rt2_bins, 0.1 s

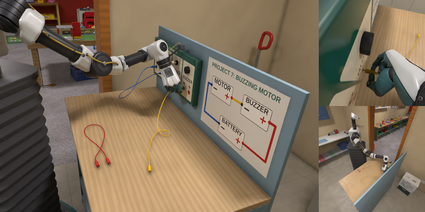R 516 -598 965, 48 -17 -86, -75 -58 -31, 0, tips 17 36 106, 19 56 108, 7 45 64, -10 43 57, -22 42 51. Base. Camera -603 -917 1464, 84 31 -45, 37 -93 5

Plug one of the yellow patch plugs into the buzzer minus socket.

0 129 127 128 127 127 128 255 128 128 128 128 128 128 128 128 128 128 128 128 128 128 128 128 128 128
